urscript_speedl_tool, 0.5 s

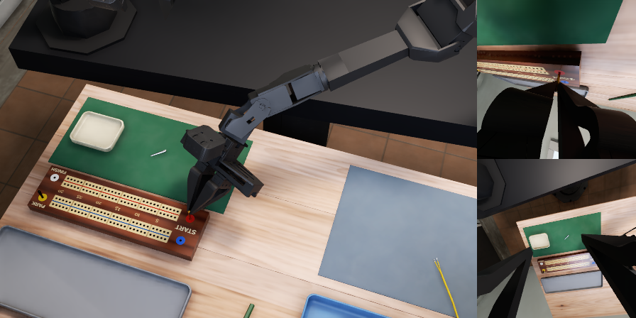R -163 638 702, -1 100 3, 96 2 -28, 66. L -100 858 477, -55 62 -56, 72 2 -70, 3. Camera 1754, -2 83 55, 100 3 0

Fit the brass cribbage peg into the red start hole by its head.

speedl(in_tool([0.000, 0.000, 0.000, 0.00, 0.00, 0.00]), a=5) # right
rq_move(0) # right
speedl(in_tool([0.004, 0.000, 0.003, 0.00, -0.02, 0.01]), a=5) # left
rq_move(255) # left
